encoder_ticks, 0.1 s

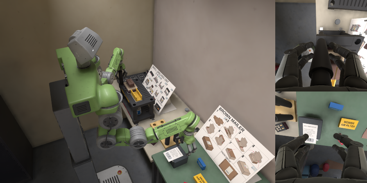R joints 15 -14 77 49 60 -147 126, 489 -305 1004, -1 1 -100, 16 -99 -1, 67, tips 19 -41 146, 18 41 146, -18 41 146, -18 -41 146. L joints 52 11 65 32 126 140 -107, 395 592 1023, 0 -1 -100, 100 -2 0, 41, tips 19 28 147, 18 -29 146, -18 -28 146, -18 29 147. Torso joints 797. Base. Camera -44 -844 2022, 30 72 -62, 91 -41 -3
2220,1891,2923,2604,2729,373,3477,67,19,-41,146,18,41,146,-18,41,146,-18,-41,146,2636,2172,2792,2414,3487,3637,834,41,19,28,147,18,-29,146,-18,-28,146,-18,29,147,797,0,0,2048

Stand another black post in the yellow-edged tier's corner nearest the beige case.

2219,1892,2923,2604,2728,373,3478,67,19,-41,146,18,42,146,-18,41,146,-18,-42,146,2637,2167,2762,2435,3510,3606,856,40,19,28,147,18,-28,147,-18,-28,146,-18,28,147,797,0,0,2048
